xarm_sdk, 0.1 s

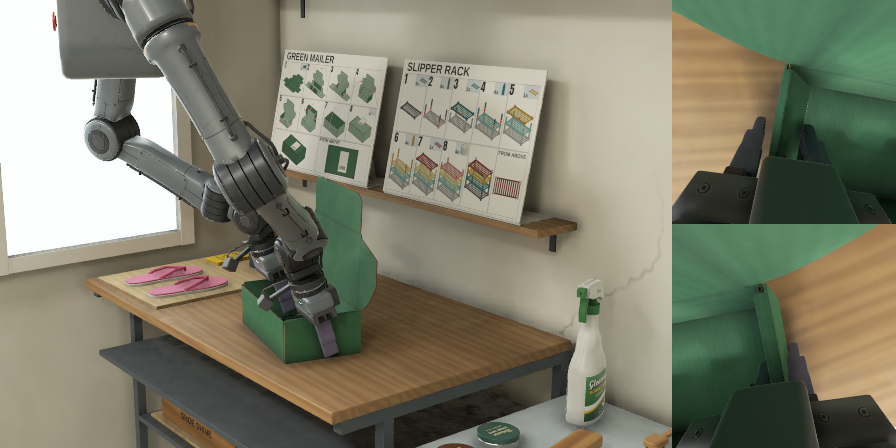R 373 -52 22, 29 5 -96, 17 -98 0, 13. L 330 197 40, 30 4 -95, 17 -99 1, 44. Base. Camera -10 -1869 695, 21 95 -23, 98 -22 0
right.set_servo_cartesian([373.0, -51.7, 21.6, 179.9, -16.9, 10.0])
right.set_gripper_position(119)
left.set_servo_cartesian([329.7, 196.8, 39.6, 179.5, -17.8, 9.8])
left.set_gripper_position(398)
base.move(0.0, 0.0, 0.0)

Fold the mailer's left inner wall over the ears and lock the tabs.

right.set_servo_cartesian([370.5, -51.2, 13.0, 180.2, -17.9, 9.8])
right.set_gripper_position(0)
left.set_servo_cartesian([328.1, 203.3, 34.6, 180.0, -17.8, 9.6])
left.set_gripper_position(178)
base.move(0.0, 0.1, 0.0)
